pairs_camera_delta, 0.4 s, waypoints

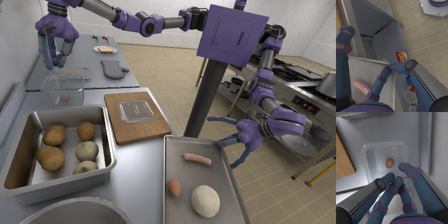R -454 -205 665, -28 84 47, -83 -46 32, 15, tips 0 -4 181, 36 0 189, -1 31 189, 14 9 165. L 240 138 724, -66 37 66, 65 -16 74, 0, tips 0 4 176, 116 0 177, 0 -16 177, -116 0 177. Camera 510, 18 -79 -58

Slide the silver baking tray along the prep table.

R: grip=+9 thumb thumb_x=+0 thumb_y=-9 thumb_z=+3 index index_x=+4 index_y=+0 index_z=+0 middle middle_x=+0 middle_y=+0 middle_z=+0 ring ring_x=+1 ring_y=-8 ring_z=-2 | L: position x=+0 y=+0 z=+0 thumb thumb_x=+0 thumb_y=-13 thumb_z=-9 index index_x=+0 index_y=+0 index_z=+0 middle middle_x=+1 middle_y=+25 middle_z=-16 ring ring_x=+0 ring_y=+0 ring_z=+0
